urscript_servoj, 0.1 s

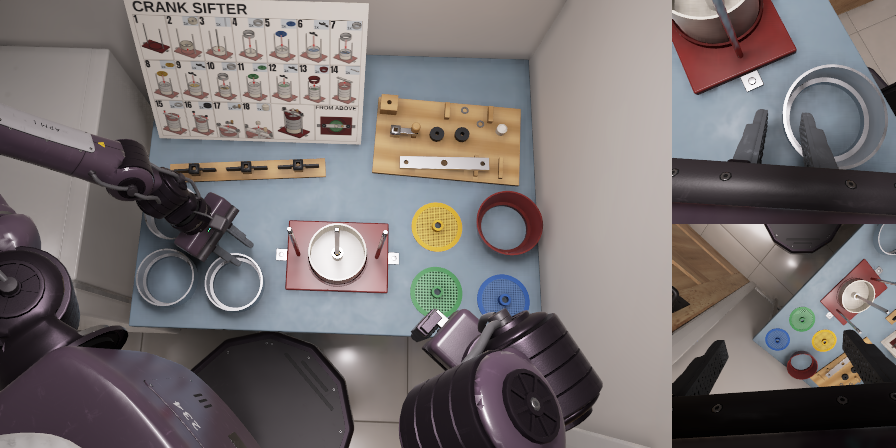R joints 154 31 -115 117 -78 53 164, 365 -115 501, -2 0 -100, -9 100 0, 110. L joints 68 87 -128 117 -15 6 -150, 271 256 60, 17 -55 -82, -96 -29 0, 30. Torso joints 906. Base. Camera 272 -22 1109, 16 18 -97, 75 -66 0
servoj([2.6798, 0.5492, -2.0097, 2.0424, -1.3529, 0.9225, 2.8618]) # right
rq_move(0) # right
servoj([1.1825, 1.5219, -2.2304, 2.0389, -0.2537, 0.0980, -2.6124]) # left
rq_move(185) # left
set_torso([0.906])
set_base([0.000, 0.000, 0.0000])

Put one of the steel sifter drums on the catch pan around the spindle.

servoj([2.6055, 0.5124, -2.1122, 2.0384, -1.2554, 0.8561, 2.6340]) # right
rq_move(93) # right
servoj([1.1472, 1.4266, -2.2497, 1.9937, -0.1778, 0.0725, -2.5781]) # left
set_base([0.000, 0.000, 0.0001])
